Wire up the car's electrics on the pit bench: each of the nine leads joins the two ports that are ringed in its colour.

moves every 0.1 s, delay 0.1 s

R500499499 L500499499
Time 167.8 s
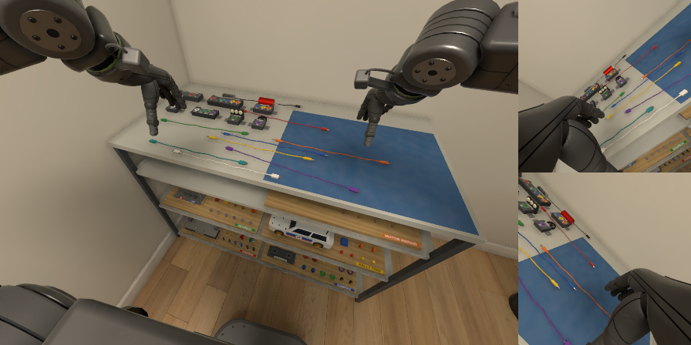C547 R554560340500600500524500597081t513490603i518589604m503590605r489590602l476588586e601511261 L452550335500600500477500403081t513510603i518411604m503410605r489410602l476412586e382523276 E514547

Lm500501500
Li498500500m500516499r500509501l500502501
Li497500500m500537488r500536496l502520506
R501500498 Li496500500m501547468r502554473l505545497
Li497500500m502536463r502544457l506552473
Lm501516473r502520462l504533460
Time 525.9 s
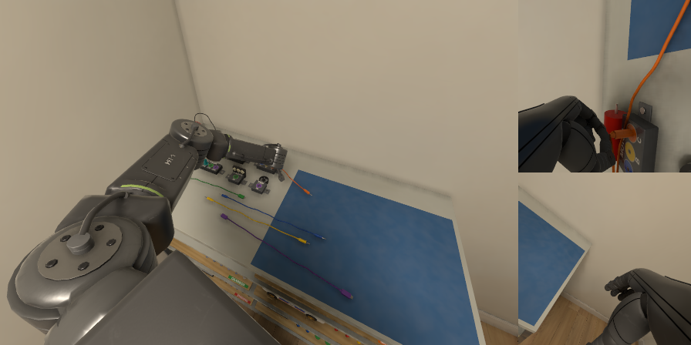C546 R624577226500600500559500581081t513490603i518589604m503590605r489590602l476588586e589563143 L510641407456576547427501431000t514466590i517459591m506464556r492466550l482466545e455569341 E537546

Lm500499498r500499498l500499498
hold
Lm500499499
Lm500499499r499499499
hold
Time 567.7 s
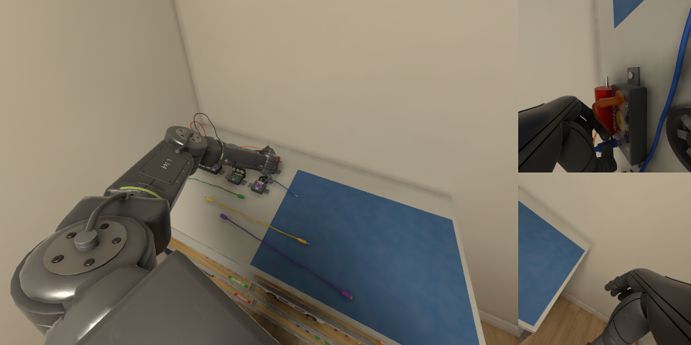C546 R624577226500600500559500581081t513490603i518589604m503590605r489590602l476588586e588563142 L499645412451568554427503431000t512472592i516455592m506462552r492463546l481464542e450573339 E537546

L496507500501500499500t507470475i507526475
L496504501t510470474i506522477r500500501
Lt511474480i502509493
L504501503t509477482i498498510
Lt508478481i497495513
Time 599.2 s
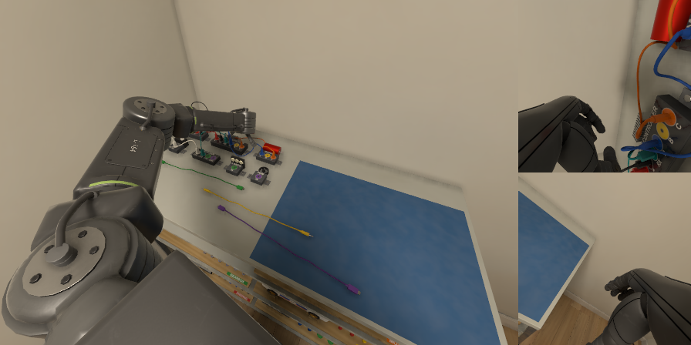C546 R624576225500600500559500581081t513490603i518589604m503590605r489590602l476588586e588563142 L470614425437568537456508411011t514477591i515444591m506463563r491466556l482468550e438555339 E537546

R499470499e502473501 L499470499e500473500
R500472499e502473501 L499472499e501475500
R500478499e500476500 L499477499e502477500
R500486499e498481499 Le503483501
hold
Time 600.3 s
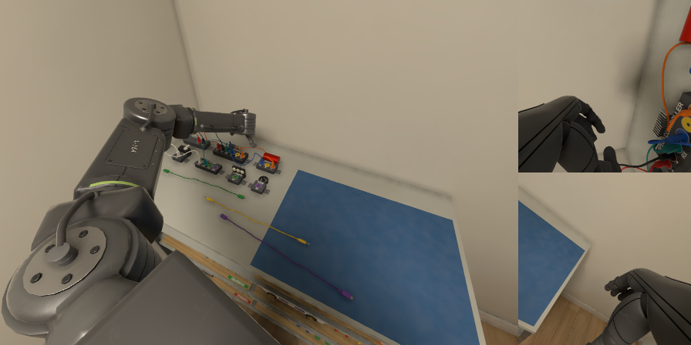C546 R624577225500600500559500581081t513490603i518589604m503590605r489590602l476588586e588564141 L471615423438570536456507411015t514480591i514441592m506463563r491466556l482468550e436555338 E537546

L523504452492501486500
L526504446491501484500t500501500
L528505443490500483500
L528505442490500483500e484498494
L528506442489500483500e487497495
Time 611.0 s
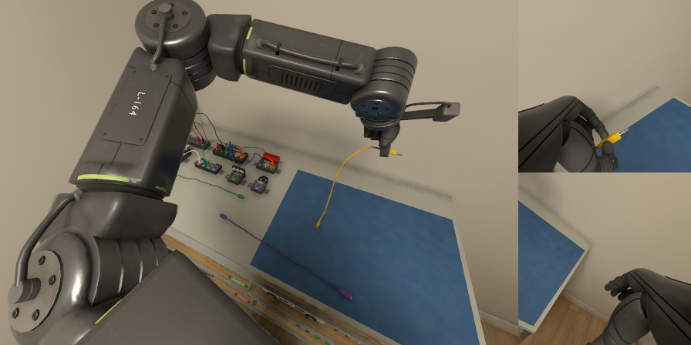C546 R624577226500600500559500581081t513490603i518589604m503590605r489590602l476588586e587563142 L564571333524596486449501414000t515471591i516455592m506462553r492464547l482465543e466520334 E537546

L473537533504506505500
L467535540504506505500
L463533545504506505500
L461533547504507505500e468520507
L461532548504507505500e470519505
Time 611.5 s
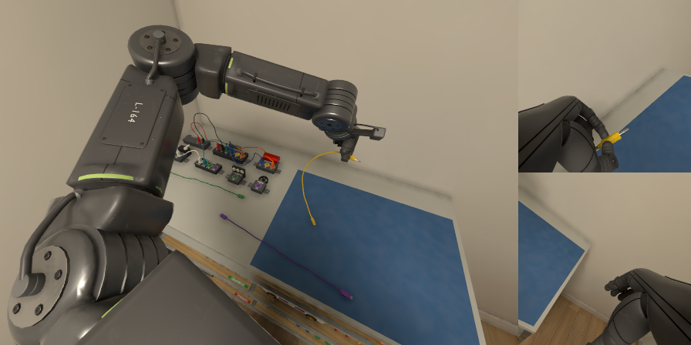C546 R624577225500600500559500581081t513490603i518589604m503590605r489590602l476588586e588563142 L551586349516598490441501419000t515471591i516455592m506462553r492464547l482465543e455528338 E537546

L461532548504506505500e472517503
L462532546506505507500
L463532544507505508500
L464530540511504512500
L465530537514504515500
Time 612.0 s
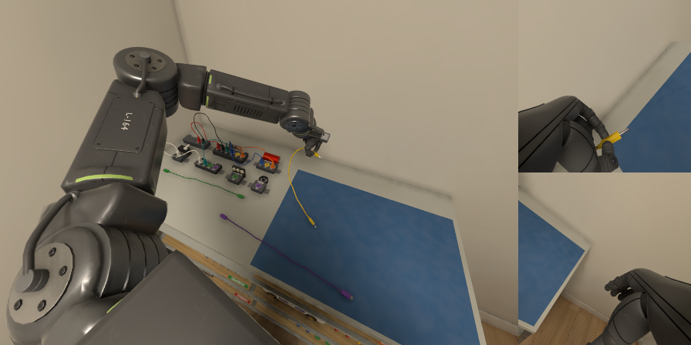C546 R624577225500600500559500581081t513490603i518589604m503590605r489590602l476588586e588563142 L535600369505600498435501424000t515471591i516455592m506462553r492464547l482465543e446535339 E537546

L466529534516503517500e499515503
L467529533516502517500
L467529533517502517500e500518503
L467529533517502518500e501520503
L467529533517502518500
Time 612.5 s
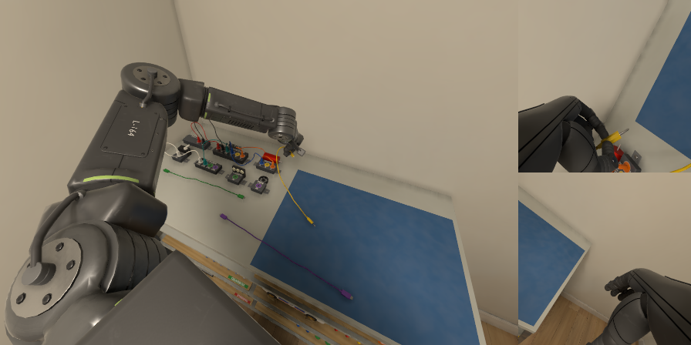C546 R624577225500600500559500581081t513490603i518589604m503590605r489590602l476588586e588563142 L520613385480596521431502427000t515471591i516455592m506462553r492464547l482465543e445542340 E537546

L467529533517502518500e500523502
L467530533517503518500e502524502
L467530532517503518500
Re501499501 L470530531517502517500e507526501
L474531529516502516500e511528501
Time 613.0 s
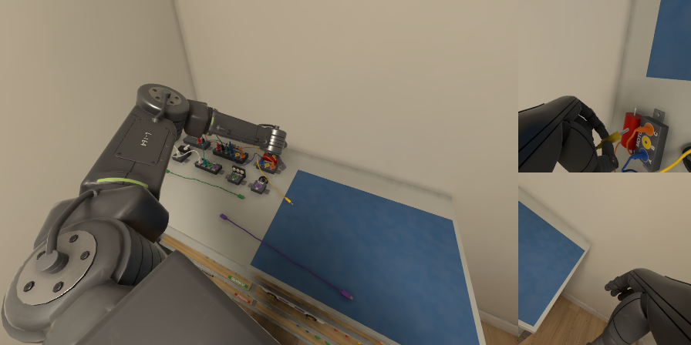C546 R624578225500600500559500581081t513490603i518589604m503590605r489590602l476588586e588563142 L505626401456578545428500430000t515471591i516455592m506462553r492464547l482465543e446552341 E537546

L483531525511502511500
L492530521
L500526518
L505521516t502488494
L505512510
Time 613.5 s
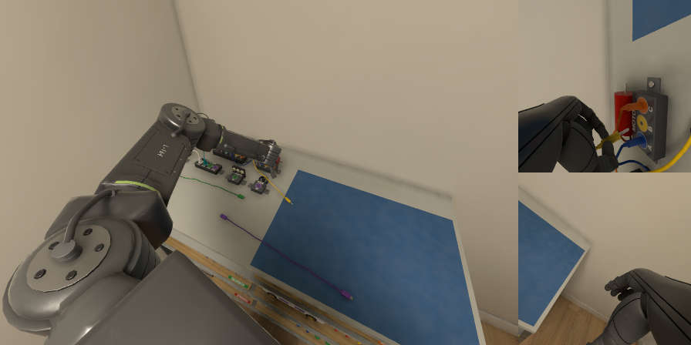C546 R624577225500600500559500581081t513490603i518589604m503590605r489590602l476588586e588563142 L503638410451571551427499431000t515471591i516455592m506462553r492464547l482465543e453562341 E537546

hold
hold
L499500500
hold
hold
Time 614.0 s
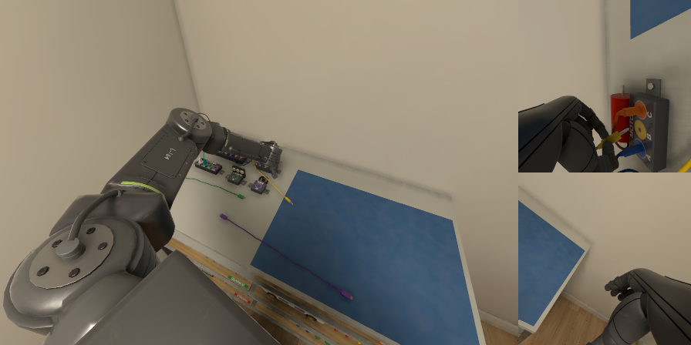C546 R624577225500600500559500581081t513490603i518589604m503590605r489590602l476588586e588563142 L503639411452571551427500432000t515471591i516455592m506462553r492464547l482465543e454563341 E537546

hold
hold
L499499499
hold
hold
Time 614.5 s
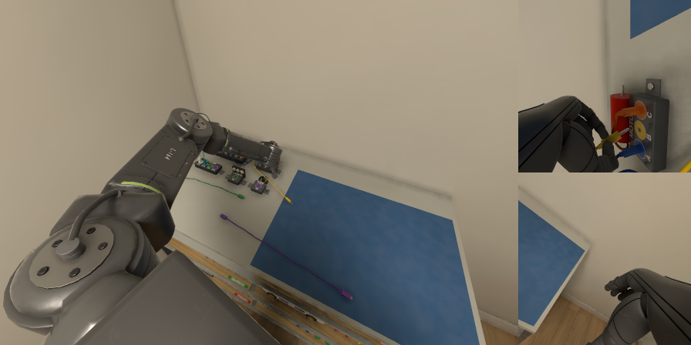C546 R624577225500600500559500581081t513490603i518589604m503590605r489590602l476588586e588563142 L503639411452571551427500432000t515471591i516455592m506462553r492464547l482465543e454563341 E537546

hold
hold
hold
hold
hold
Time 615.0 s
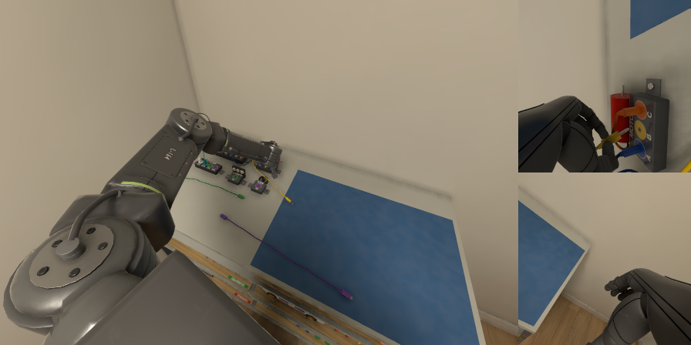C546 R624577225500600500559500581081t513490603i518589604m503590605r489590602l476588586e588563142 L503639411452571551427500432000t515471591i516455592m506462553r492464547l482465543e454563341 E537546

hold
hold
hold
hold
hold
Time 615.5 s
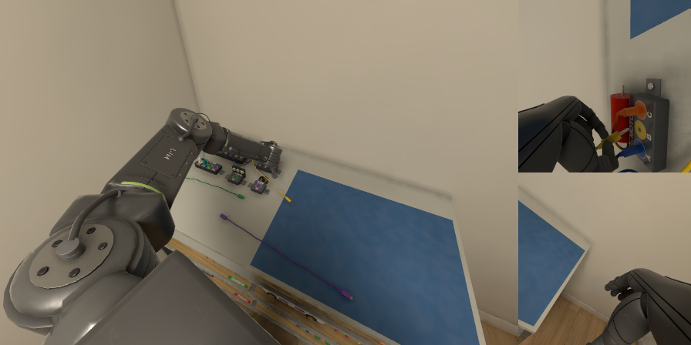C546 R624577225500600500559500581081t513490603i518589604m503590605r489590602l476588586e588563142 L503639411452571551427500432000t515471591i516455592m506462553r492464547l482465543e454563341 E537546

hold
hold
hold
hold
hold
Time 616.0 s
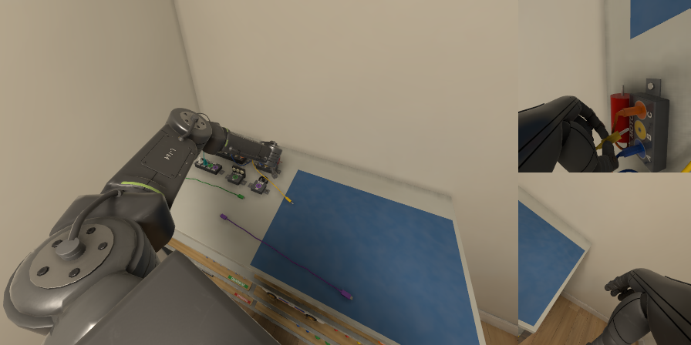C546 R624577225500600500559500581081t513490603i518589604m503590605r489590602l476588586e588563142 L503639411452571551427500432000t515471591i516455592m506462553r492464547l482465543e454563341 E537546

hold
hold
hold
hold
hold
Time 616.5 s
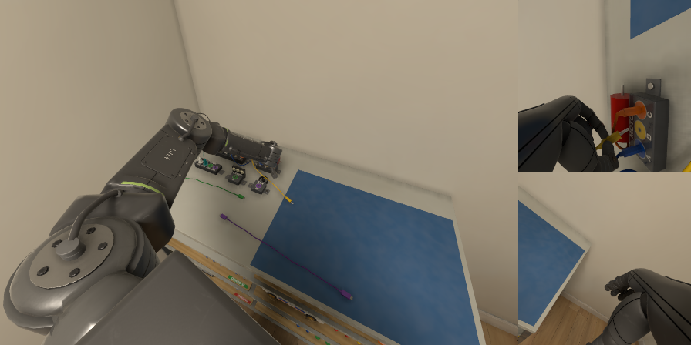C546 R624577225500600500559500581081t513490603i518589604m503590605r489590602l476588586e588563142 L503639411452571551427500432000t515471591i516455592m506462553r492464547l482465543e454563341 E537546

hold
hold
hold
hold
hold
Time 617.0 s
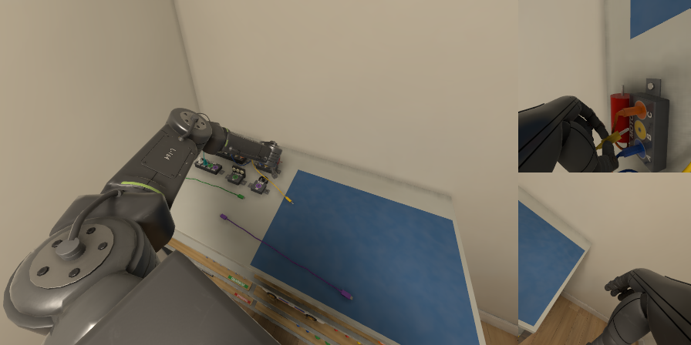C546 R624577225500600500559500581081t513490603i518589604m503590605r489590602l476588586e588563142 L503639411452571551427500432000t515471591i516455592m506462553r492464547l482465543e454563341 E537546

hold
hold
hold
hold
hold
L498503499
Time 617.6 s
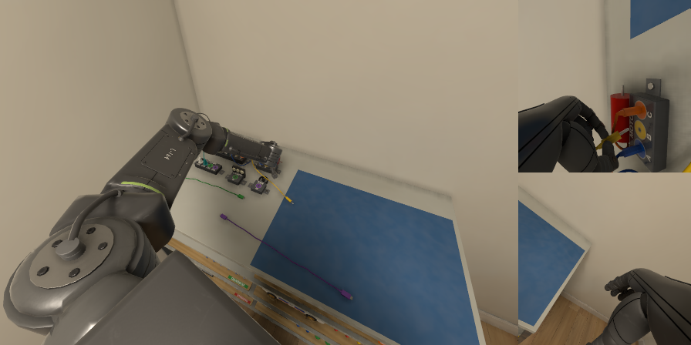C546 R624577225500600500559500581081t513490603i518589604m503590605r489590602l476588586e588563142 L503639411452571551427500432000t515471591i516455592m506462553r492464547l482465543e454563341 E537546

L497507499t501489495i503512491
L496509499t501490496
L496509499t501491496i503511492
L497507501t501489494i502510494
L497505504
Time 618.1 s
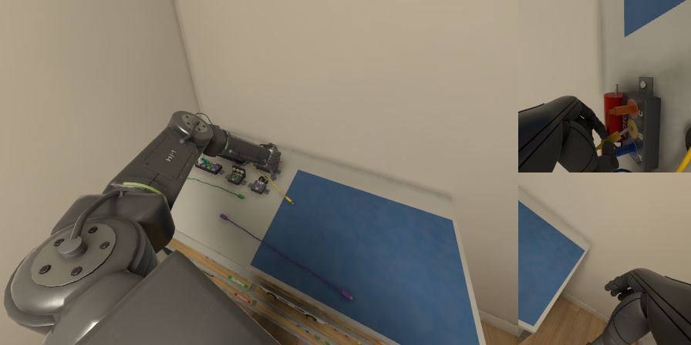C546 R624577225500600500559500581081t513490603i518589604m503590605r489590602l476588586e588563142 L502642411452571551427500432000t515471591i516455592m506462553r492464547l482465543e455565340 E537546

L498503505t501490495
L498502505
L499502502
L500502499
L501502497
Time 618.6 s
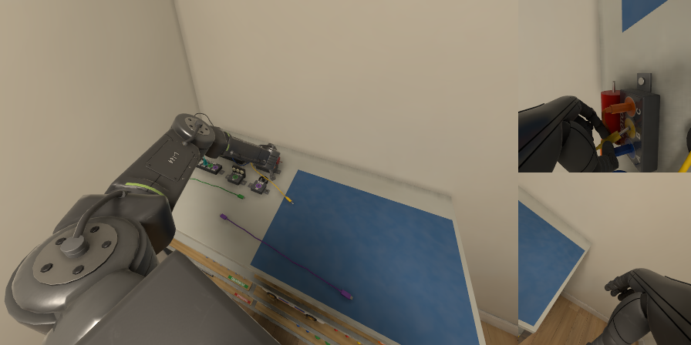C546 R624578225500600500559500581081t513490603i518589604m503590605r489590602l476588586e588563142 L502643412452571551427500432000t515471591i516455592m506462553r492464547l482465543e456566340 E537546

hold
L502500496
L503498495
L504498494
L504498493i501509494
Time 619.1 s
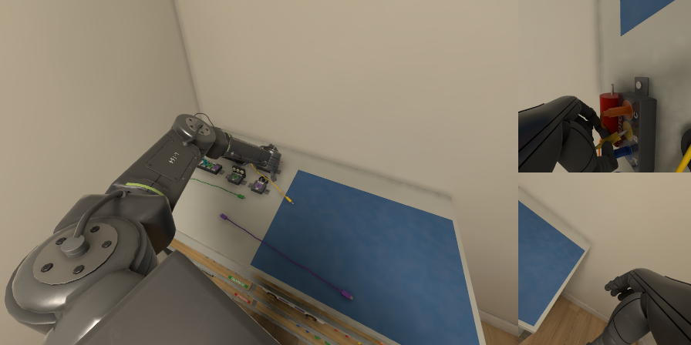C546 R624577225500600500559500581081t513490603i518589604m503590605r489590602l476588586e588563142 L503643411452571551427500432000t514471591i516455592m506462553r492464547l482465543e456566340 E537546

L505499493
L505500492
hold
L501500496
hold
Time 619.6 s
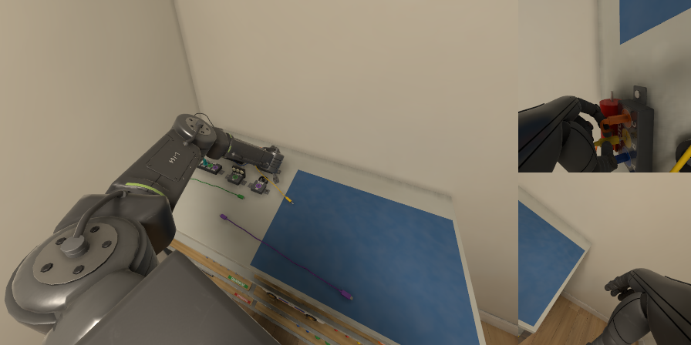C546 R624578225500600500559500581081t513490603i518589604m503590605r489590602l476588586e588563141 L505643409452571551427500432000t514470590i520454593m506462553r492464547l482465543e456566340 E537546

hold
hold
hold
L499501498504500499500t502489494i498512492
L498503497507500498500t502488494e502505500
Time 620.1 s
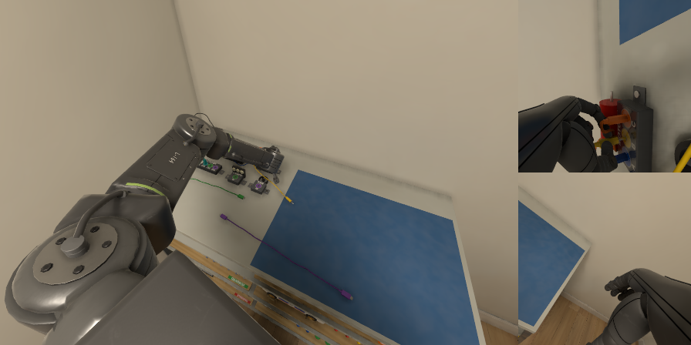C546 R624577225500600500559500581081t513490603i518589604m503590605r489590602l476588586e588563141 L505643409452570552427501432000t514470590i519454593m506462553r492464547l482465543e456566340 E537546

hold
Li501513491
hold
hold
hold
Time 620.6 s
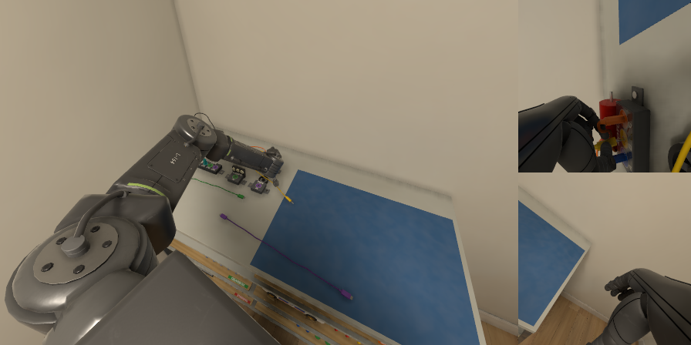C546 R624577225500600500559500581081t513490603i518589604m503590605r489590602l476588586e588563142 L505644409453568556427505432000t513470591i516454593m506462553r492464547l482465543e456567340 E537546

Lt504485492i503515489
L499500499t505480487i505520484
L500502499500500501500t505479486
L500504498i505521483
L499506498
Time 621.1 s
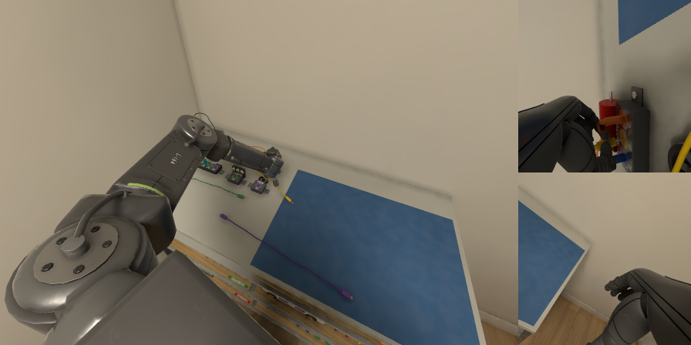C546 R624577225500600500559500581081t513490603i518589604m503590605r489590602l476588586e588563142 L505644408452568556427505432000t512470591i515453593m506462553r492464547l482465543e457567340 E537546

L498507498501500499500
L497509499501500498500
L497509499501500498500
L497508499
hold
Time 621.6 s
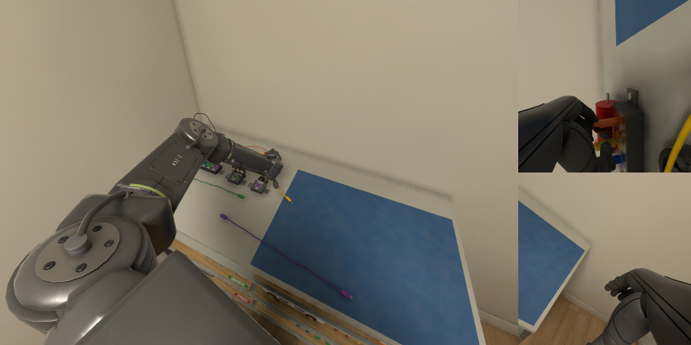C546 R624577226500600500559500581081t513490603i518589604m503590605r489590602l476588586e588563142 L505646408454568557427507432000t512470591i515454593m506462553r492464547l482465543e457569340 E537546

L497505500
L497503500500500500500
L497503500
hold
hold
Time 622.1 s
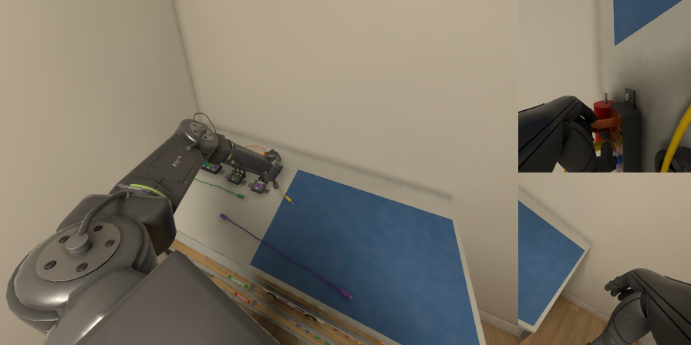C546 R624577226500600500559500581081t513490603i518589604m503590605r489590602l476588586e588563142 L505646408454568557427508432000t513470591i515454593m506462553r492464547l482465543e457569340 E537546

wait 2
L498501500t505481487i505519485m500500501r500500501
L500498499t503490493i502509492m500501504l500500502
L503489496498500499500t502501498i500496497m500500505r500501504l501503504
R498499500 L505480493495500499500t501505500i499492499m500501507r500502505l501502506
L506472494491500498500t500507500i497491500m499501506
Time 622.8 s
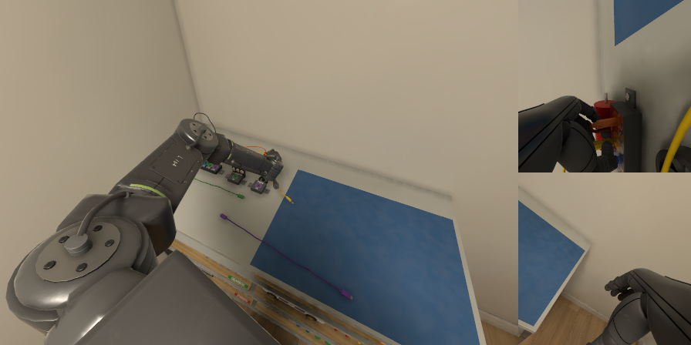C546 R624577225500600500559500581081t513490603i518589604m503590605r489590602l476588586e588563141 L505645407454569556427507432000t514470590i517452591m506463557r492465550l482466546e456567340 E537546

L504470496488500497500t500505501i497493500l500500503
L502478498490500498500t500502500i499497500r500500502
Li500501500
Lr500500502
Li500501500
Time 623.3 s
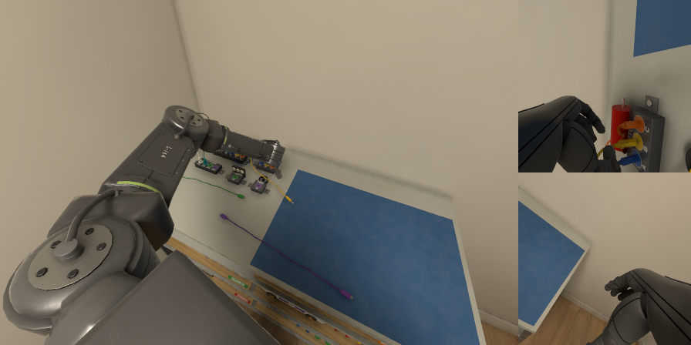C546 R624577225500600500559500581081t513490603i518589604m503590605r489590602l476588586e588563142 L507636406456576547427500431009t514476591i514445592m505464562r492466554l482467550e453561341 E537546

hold
hold
Lt500495500i500505500
hold
Li501505500
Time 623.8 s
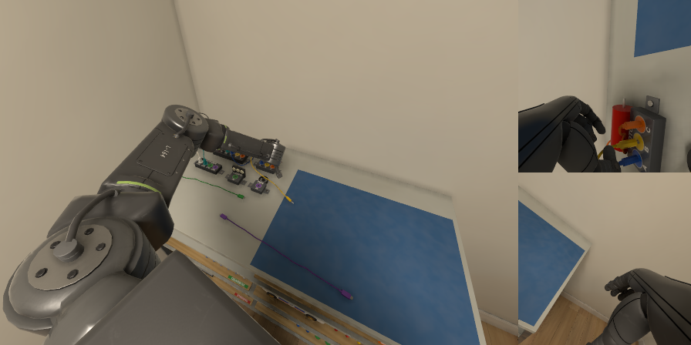C546 R624577225500600500559500581081t513490603i518589604m503590605r489590602l476588586e588563142 L507636406456576547428500431005t514473591i515448592m505464562r492466555l482467550e453561341 E537546

Li501505500
Li501505500
Lt500499500i500505500
Lt500497500i500505499
Lt500496500i500505499
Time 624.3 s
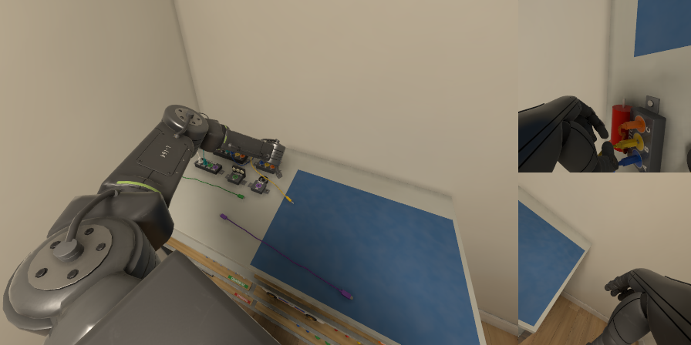C546 R624577225500600500559500581081t513490603i518589604m503590605r489590602l476588586e588563142 L507636406455576547428500431000t514471591i516454592m505464562r492466555l482467550e453561341 E537546

Lt500496500
Lt500496500i500502500
L498499501t500495500
L495497503t500499499i500502499
L492497506t501498498i501504498m500499499r500500499l500500499e498497500
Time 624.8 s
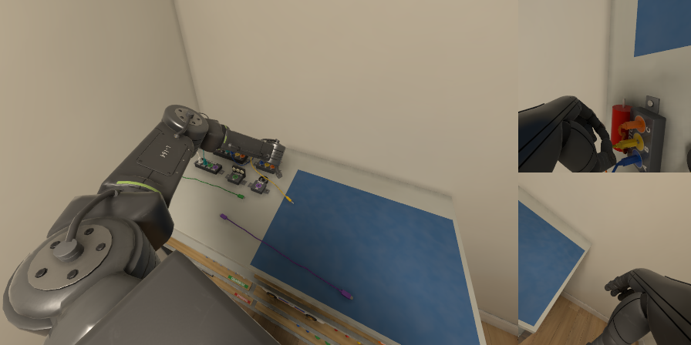C546 R624577225500600500559500581081t513490603i518589604m503590605r489590602l476588586e588563142 L507636406455576547427500431000t514466591i516456592m505464562r492466555l482467550e453561341 E537546

L491500507499500499500t501498498m500500498r500500498l500500498e499496500
L492504506m500500497e501500500
L495508504r500500498l500500498
L497510502500500500500t501495498i501505497
L498512501t501491495i501508494m500499498r500500498l500499498
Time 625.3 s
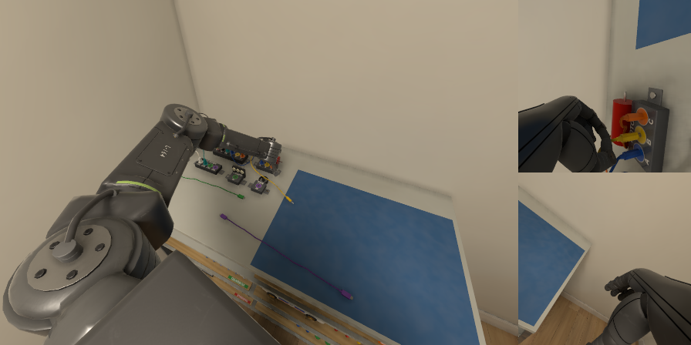C546 R624577225500600500559500581081t513490603i518589604m503590605r489590602l476588586e588563142 L504638409456577546427500431000t514466591i517459591m505464559r492466552l482467547e453562341 E537546

L497513501t502488493i502511492m501500497r500500498
L497513501r500500498l501499498
L497513501m500500498r500500498
Lm500500498r499500498l500499498
Lm500500498
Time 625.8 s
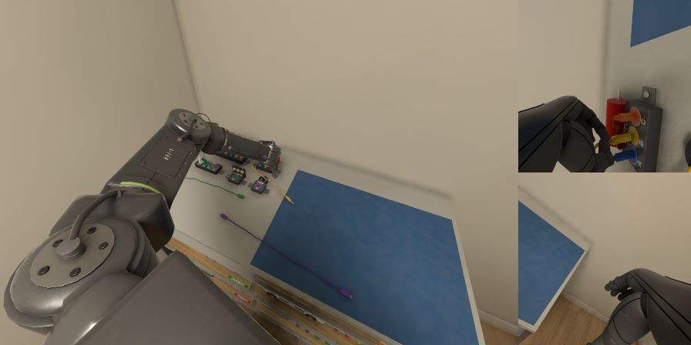C546 R624578226500600500559500581081t513490603i518589604m503590605r489590602l476588586e588563143 L504641410456577547427500431000t511465589i516459590m506463556r492466550l482466545e454564342 E537546

Li502509494m500499498r500499498l500500498
Lr500499499l500500499
Lt506492498i501505497m500499499r500499499
L497505502i501505497r500499499
hold
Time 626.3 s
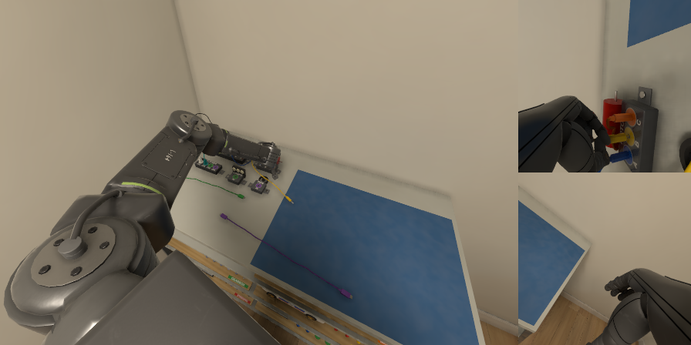C546 R624578226500600500559500581081t513490603i518589604m503590605r489590602l476588586e588563143 L504642410456577547427500431000t509462586i517464587m506462553r492464547l482465543e454564342 E537546

hold
hold
hold
hold
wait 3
L500497499
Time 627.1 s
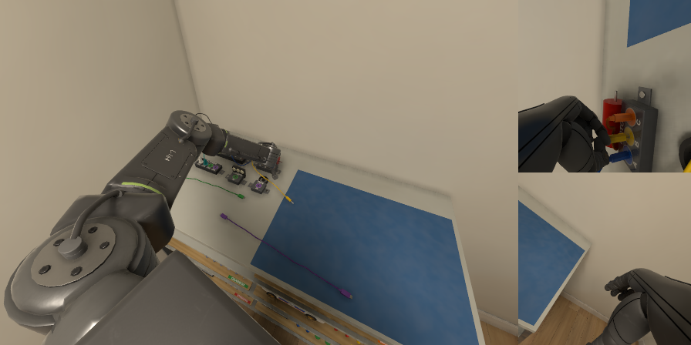C546 R624578226500600500559500581081t513490603i518589604m503590605r489590602l476588586e588563143 L504642410456577547427501431000t509462586i517464587m506462553r492464547l482465543e454564342 E537546

L504490496500500500500
L507485493i501505497
L509484491t506491497
L506488492i501506496
L503493494
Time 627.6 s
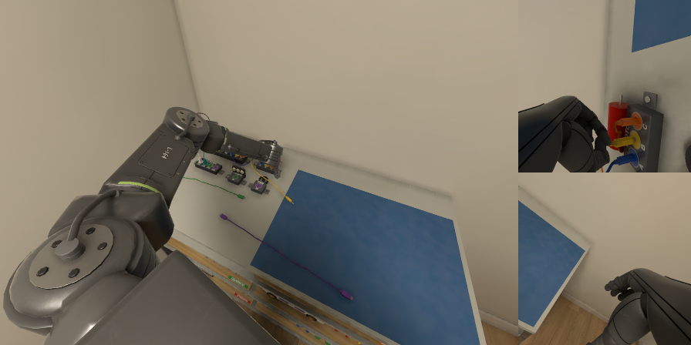C546 R624577225500600500559500581081t513490603i518589604m503590605r489590602l476588586e588563141 L507638406456577547427500431000t510461588i517464588m506462553r492464547l482465543e453561340 E537546

Lt506492496
Lt505503502i499493503m500500501r500500501l500500501
Lt504504502m500501504r500501504l501501503
Lt504504502i500493503m500501506r500501505l501502505
Lm500501506r500501505
